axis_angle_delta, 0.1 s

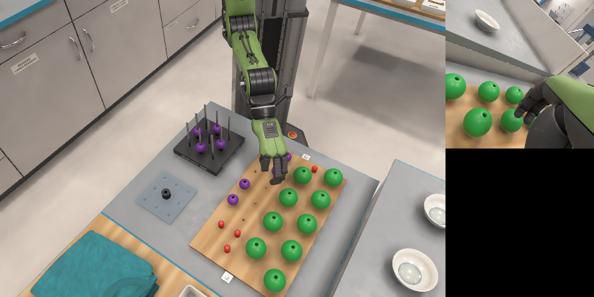R 570 -140 108, 18 -7 -98, 97 15 17, 59, tips 15 10 125, 24 84 126, 6 84 126, -10 40 66. Base. Camera 1062 -321 843, -61 7 -79, 12 99 0

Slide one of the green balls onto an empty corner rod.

position: 3.1 3.7 -2.3; rotation: 0.25 -0.17 0.95 3.7; gripper: 5.9; thumb: 0.0 0.0 0.0; index: 0.0 0.0 0.0; middle: 0.0 0.0 0.0; ring: 0.0 0.0 0.0
base: 0.0 0.0 0.0
